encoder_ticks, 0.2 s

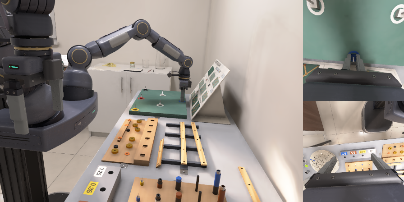R joints 16 -10 -15 113 -21 67 -25, 268 -420 255, 0 0 -100, 0 100 0, 110. L joints 23 56 -8 57 -13 59 -20, 568 466 36, 0 0 -100, -2 100 0, 15. Torso joints 531. Base. Camera 538 -801 430, -12 94 -31, 99 13 4
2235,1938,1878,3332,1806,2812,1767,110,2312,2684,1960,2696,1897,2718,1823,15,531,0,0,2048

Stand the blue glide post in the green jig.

2235,1938,1878,3332,1806,2812,1768,110,2313,2684,1959,2697,1897,2715,1823,30,531,0,0,2048
